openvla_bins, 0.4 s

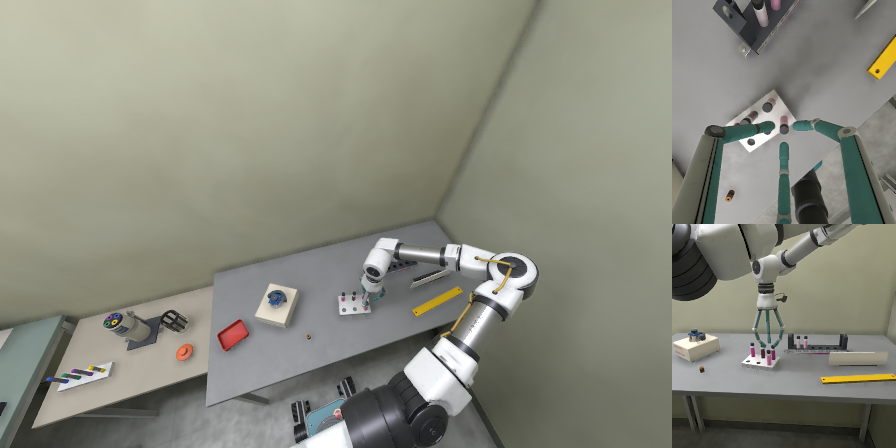R 140 325 973, 1 66 75, 48 66 -58, 31, tips 0 -22 199, 19 11 199, -19 11 199. Base. Camera 1061, 0 -66 -75

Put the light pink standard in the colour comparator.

128 131 131 128 128 128 46 128 128 128 128 128 128 128 128 128 128 128 128
